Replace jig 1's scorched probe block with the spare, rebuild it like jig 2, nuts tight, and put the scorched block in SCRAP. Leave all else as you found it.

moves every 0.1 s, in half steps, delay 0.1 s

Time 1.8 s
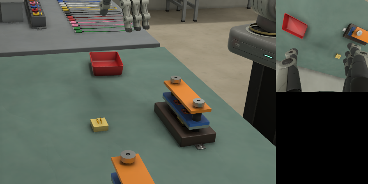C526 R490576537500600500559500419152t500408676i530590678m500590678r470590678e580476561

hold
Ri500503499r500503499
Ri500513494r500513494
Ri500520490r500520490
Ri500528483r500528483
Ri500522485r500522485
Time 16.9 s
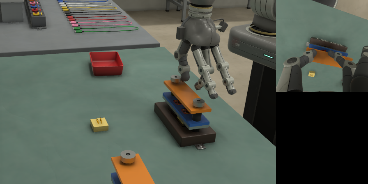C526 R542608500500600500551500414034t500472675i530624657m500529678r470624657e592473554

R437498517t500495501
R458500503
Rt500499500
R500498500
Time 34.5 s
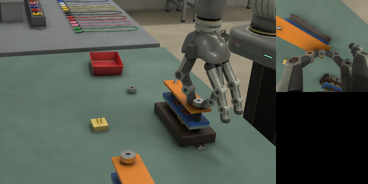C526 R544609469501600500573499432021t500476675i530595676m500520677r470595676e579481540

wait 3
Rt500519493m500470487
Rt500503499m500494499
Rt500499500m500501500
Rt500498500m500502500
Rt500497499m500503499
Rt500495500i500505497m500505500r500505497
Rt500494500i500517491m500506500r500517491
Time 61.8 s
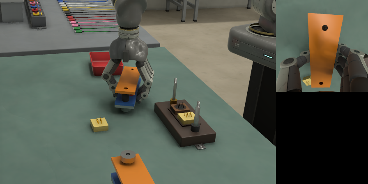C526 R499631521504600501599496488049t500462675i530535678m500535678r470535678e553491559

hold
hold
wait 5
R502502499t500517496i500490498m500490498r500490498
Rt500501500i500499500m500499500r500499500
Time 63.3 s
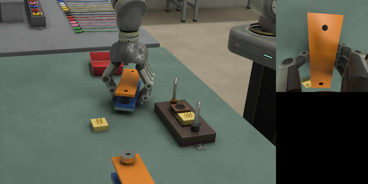C526 R499633521504600501599497488059t500457675i530540678m500540678r470540678e553492559

Rt500498500
hold
R500488500e510492498
R500468500e522484500
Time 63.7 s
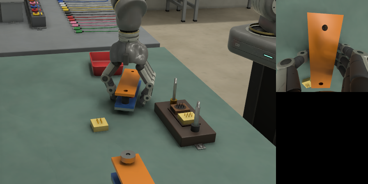C526 R499633521504600501599497488070t500452675i530545678m500545678r470545678e553492559

R500454500
R501452502
R502444499
R504428495500498500500
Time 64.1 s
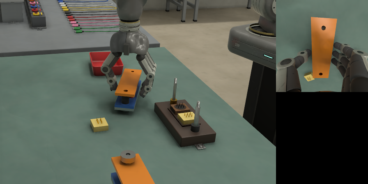C526 R499624521503600501599497488070t500452675i530545678m500545678r470545678e558488560

R512424489500496500500
R522434480500492500500
R522456480500492500500
R512482489
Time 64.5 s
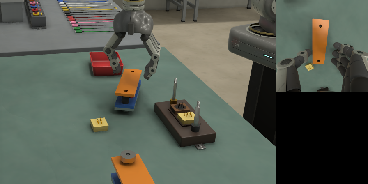C526 R502608518503600501600497492070t500452675i530545678m500545678r470545678e567482561

hold
R498502501
hold
Rt500498501i500505501m500503500r500505501
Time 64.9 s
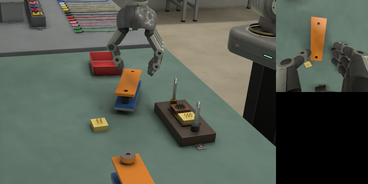C526 R503606517503600501600497493070t500452675i530545678m500545678r470545678e569481561

Rt500487504i500518501m500513503r500521502
Rt500471504i500553495m500529503r500545499
Rt500461500i500562486m500537500r500568482
Rt500470498i500550484m500532497r500551482
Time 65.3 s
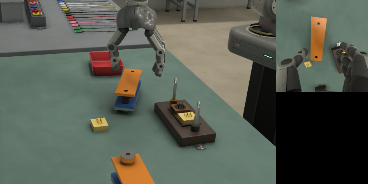C526 R503606517503600501600497493108t500434680i530580679m500565682r470577680e569481561

Ri500527486r500533481
Rt500490497i500513491r500515489
Ri500510492
hold
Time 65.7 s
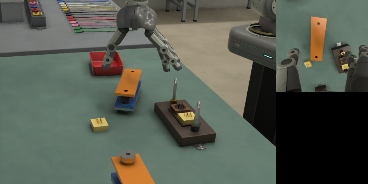C526 R503606517503600501600497493152t500410677i530619662m500590678r470623658e569481561

R508488494500498500500t500506499m500492499
R525470483500492500500t500512500m500488500
R546468468500484500500t500511500m500489500
R566486452498478501500t500510500m500489500
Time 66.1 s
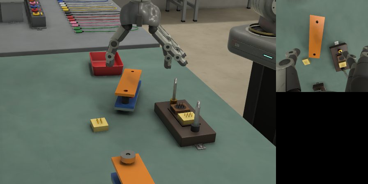C526 R507602514503600501600497498140t500417676i530625657m500580679r470625657e572479561

R577504442498474501500t500508500m500489500
R581514441500472500500t500507499m500490499
R578526444500474500500t500506499m500489499
R572544450500476500500t500506500m500489500
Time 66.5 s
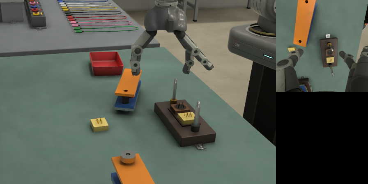C526 R524603502502600501598498518118t500426676i530625657m500568678r470625657e579477559

R557560460499480498500t500507500m500488500
R538572474499488498500t500508500m500487500
R519570485497494500500t500509500m500488500
R508554494t500509500m500488500
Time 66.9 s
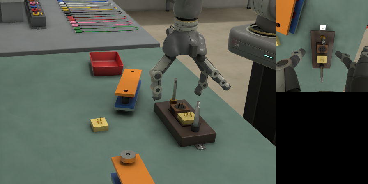C526 R535617494502600501595498530096t500433676i530625657m500553678r470625657e575479553

R503538500t500509500m500495500
R500526500t500509500m500495500
R500516500t500510500m500496500
R500506500t500510500
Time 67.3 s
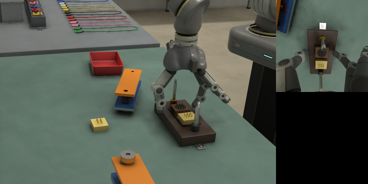C526 R536626493502600500595498531079t500443676i530625657m500545678r470625657e569483550

Rt500511500
Rt500503499i500499501m500493499r500499500
Rt500512498i500496503m500478495r500497503
Rt500501500i500499500m500499500r500500499
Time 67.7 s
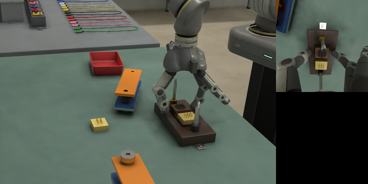C526 R536626493502600500595498531063t500452676i530624657m500539677r470623659e569483549

Rt500503500i500501499m500507501r500504496
Rm500513503r500503497
Rm500506501
hold
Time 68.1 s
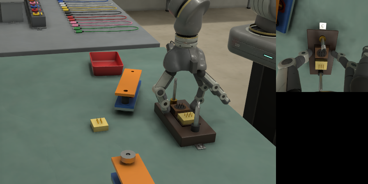C526 R536626493502600500595498531062t500456676i530625657m500541678r470625657e569483549

hold
Rt500505500m500495500
hold
Rm500495500
Rt500505500m500495500
Rt500505500m500494500
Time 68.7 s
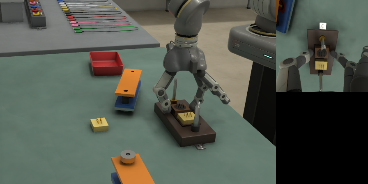C526 R536626493502600500595498531055t500460676i530625657m500538678r470625657e569483549

Rm500494500
Rt500505500m500494500
Rt500505500m500494500
Rt500505500m500494500
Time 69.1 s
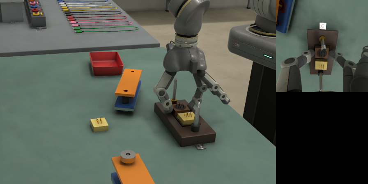C526 R536626493502600500595498531044t500464676i530625657m500531678r470625657e569483549

Rt500501500m500496499
Rt500505499i500496503m500490497r500496504
Rt500510497i500493506m500483494r500493506
Rt500512497i500493506m500482494r500493506
Rt500513496i500492506m500481494r500492506
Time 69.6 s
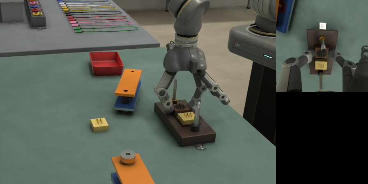C526 R536626493502600500595498531039t500466676i530621660m500529678r470622660e569483549

R498492501t500512497i500492506r500492506
R498480501i500492506r500492506
R498456501i500492505r500492505
R500430500i500492505r500492505
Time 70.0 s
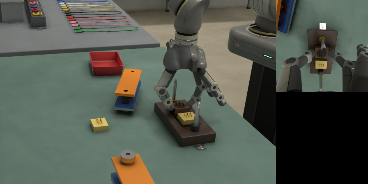C526 R536624493502600500595498530038t500467676i530612667m500529678r470612667e570482550

R496412508500504500500i500493504r500492505
R486406522502510499500i500492504r500492505
R475414537502520499500
R463428555500530500500i500494503r500497501
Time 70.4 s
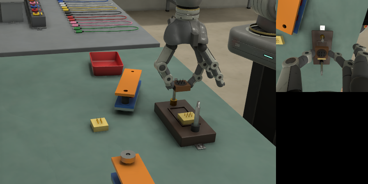C526 R534606496501600500596499527038t500467676i530603673m500529678r470603673e582476557

R453446572500538500500i500494503r500499500
R448464580502542499500
R445480585502544499500i500497501r500497501
R443492586502546499500
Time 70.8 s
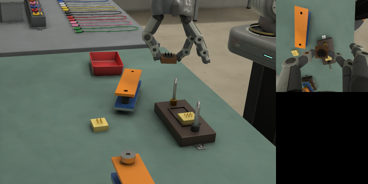C526 R525593510501600500600499500038t500467676i530596676m500528678r470599674e590472562

R441496587500546500500r500496501
R443500586500546500500
R444500588500546500500
R444500588503546500500
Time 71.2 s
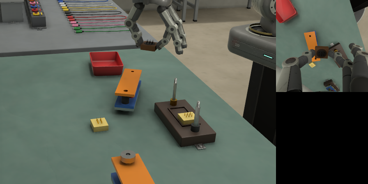C526 R512592530502600499593498465038t500467676i530594676m500528678r470595676e588473566

R444500588503546500500
R443500586501544502500
R443502586501544502500
R444502588500546500500
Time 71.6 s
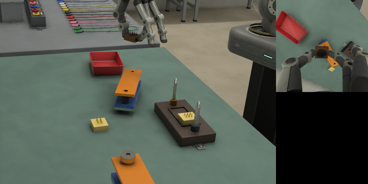C526 R499592549502600498575498434038t500467676i530594676m500528678r470595676e582475569

R445508585500546500500
R445518585501544502500
R448532580501542502500
R452546575501540502500
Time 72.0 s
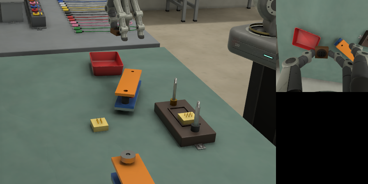C526 R487594569501600498547498412038t500467676i530594676m500528678r470595676e573479574

R460564562501532502500
R470578545501522502500
R482580527501514502500
R492566510501506502500
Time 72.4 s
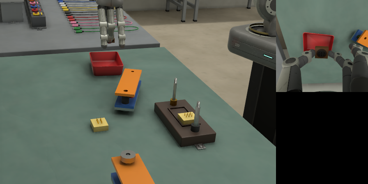C526 R478608583501600498523498403038t500467676i530594676m500528678r470595676e560486578

R498544501501502502500
R500518497
hold
hold
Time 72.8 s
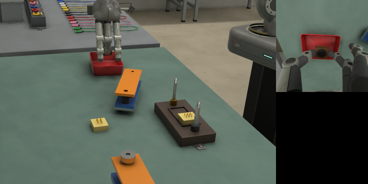C526 R476618585501600498520498402038t500467676i530594676m500528678r470595676e555490579

hold
R500500500
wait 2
R498526504
R496554508
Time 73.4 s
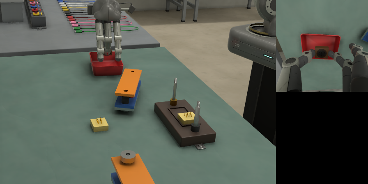C526 R476618585500600498520498402038t500467676i530594676m500528678r470595676e555490579

R497560507
R500550503
R503534500
R502520499
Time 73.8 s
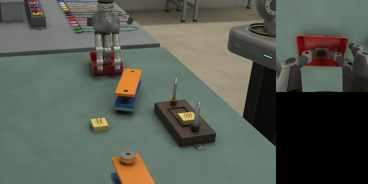C526 R476630586501600498520498402038t500467676i530594676m500528678r470595676e549495580

R500508500
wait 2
Rt500509498m500486497
Rt500503499m500495499
Rt500499500m500501500
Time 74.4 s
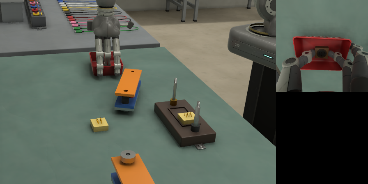C526 R476632586500600498520498402040t500466676i530594676m500530678r470595676e548496581

Rt500498500m500502500
Rt500497500m500503500
Rt500496500m500504500
Rt500493500i500514493m500507499r500513493
Rt500496500i500520489r500520489
Rt500497500i500522486m500504500
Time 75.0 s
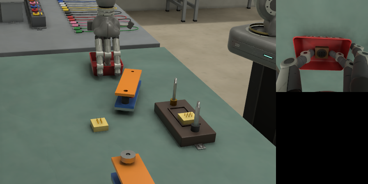C526 R476633586500600498520498402051t500461676i530601673m500536678r470601673e548496581

Ri500516489r500517489
R500498500i500511491r500511492
R500482500i500507494r500508493
R500464500r500503497
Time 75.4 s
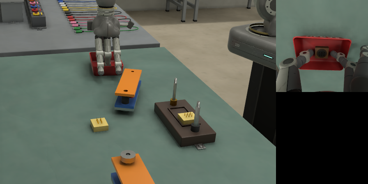C526 R476632586500600498520498402056t500460676i530621660m500538678r470622660e548496581

R500446500r500505496
R501436492r500503497
R501436463i500501499r500505496
R504448429500498500500r500502498
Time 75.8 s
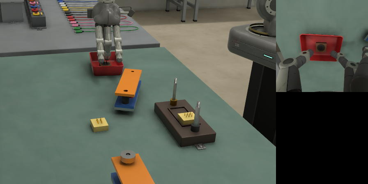C526 R476619584500600498520498402056t500460676i530624657m500538678r470623659e554491580

R504472404499496498500
R503492396499496498500
R503500396502496499500
R506500393
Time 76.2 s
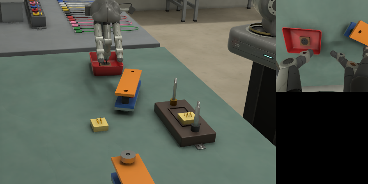C526 R477614563500600498523498403056t500460676i530624657m500538678r470625657e557488572

R505500392500496500500
R503500393
R503500393498496501500
R506502393
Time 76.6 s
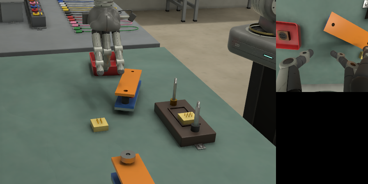C526 R478614539500600499525499403056t500460676i530624657m500538678r470625657e556489563

R505502394500496500500
R505500394499496498500
R505500394497496500500
R505500394498496501500
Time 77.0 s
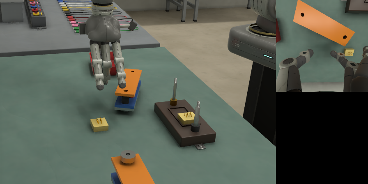C526 R479614515501600499528498404056t500460676i530624657m500538678r470625657e554492553

R505500392500496500500
R503502393500496500500
R504512400498496501500
R505522409
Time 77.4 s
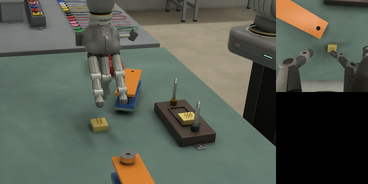C526 R480615491501600499531499405056t500460676i530624657m500538678r470625657e552498542

R504532439498498501500
R501538470
R499526491
hold
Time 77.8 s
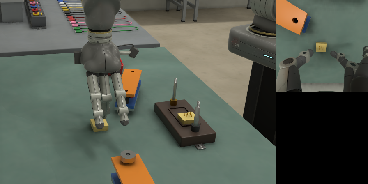C526 R481622479501600499532498405056t500460676i530625657m500538678r470625657e549505534

hold
hold
hold
hold
hold
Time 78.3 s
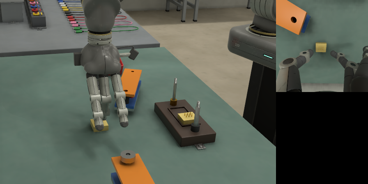C526 R480622479501600498532498405056t500460676i530625657m500538678r470625657e548505534

R498522501
R498542501
R498544501
R498534501
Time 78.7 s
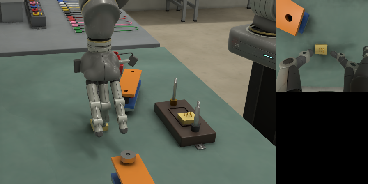C526 R480628480501600498532498405056t500460676i530625657m500538678r470625657e547507533

R500524503
R498518501
hold
R500502500
